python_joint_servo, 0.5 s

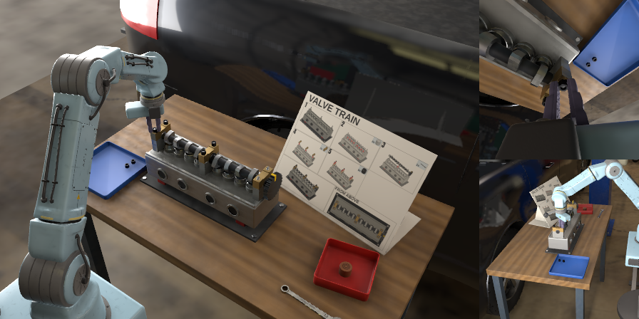R joints -23 34 -3 87 -17 69 133, 581 198 189, 0 0 -100, -74 67 0, 12. Torso joints 493. Base. Camera -224 -666 1030, 63 44 -64, 57 -82 0
arm.servo_j([-0.397, 0.601, -0.054, 1.518, -0.294, 1.201, 2.313])
arm.gripper.move(0.012)
torso.move(0.493)
base.move(0.000, 0.000, 0.000)

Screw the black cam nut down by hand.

arm.servo_j([-0.400, 0.602, -0.058, 1.520, -0.294, 1.196, 2.327])
arm.gripper.move(0.027)
